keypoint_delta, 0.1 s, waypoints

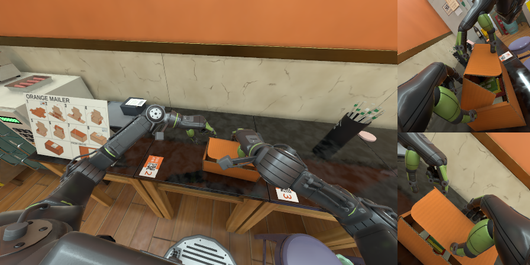R 139 383 309, -2 93 35, -4 -35 93, 63, tips 15 7 124, 21 85 125, 4 85 125, -12 86 122, -28 87 110. L 32 407 380, 50 87 0, -87 50 -1, 41, tips 15 -8 125, 15 -85 126, 6 -44 74, -10 -40 66, -22 -39 60. Base. Camera 551, 0 70 72, 100 0 0

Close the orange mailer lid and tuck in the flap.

R502511534502498469502522467t499502500i500500500m500500500r500500500l500500500 L499500501505498500497502500t500499500i500503499m500500500r500500500l501501500 B500499501
